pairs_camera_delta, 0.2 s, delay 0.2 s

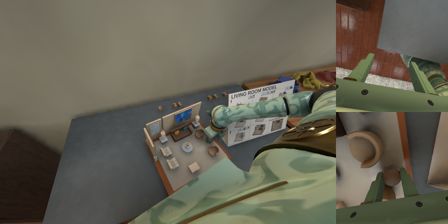R 238 152 669, 2 66 75, 88 -37 30, 31. L -434 210 256, -1 66 75, 95 -23 21, 70. Base. Head -30 49. Camera 651, 0 -66 -75

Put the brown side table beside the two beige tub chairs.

R: position x=+0 y=-2 z=-3 grip=+13 | L: position x=+0 y=+0 z=+0 | base forward=+0 left=+0 turn_left=+0.0
